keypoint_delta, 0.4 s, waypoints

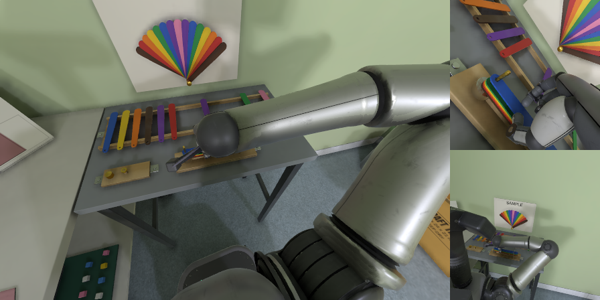R -58 346 273, -2 99 10, -34 -10 94, 7, tips 15 25 91, 15 51 92, 6 38 52, -9 36 47. Base. Camera 390, 0 79 61, 100 0 0

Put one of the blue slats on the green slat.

R500505500501501495498500503t500498500i500502500m500499501r500500500
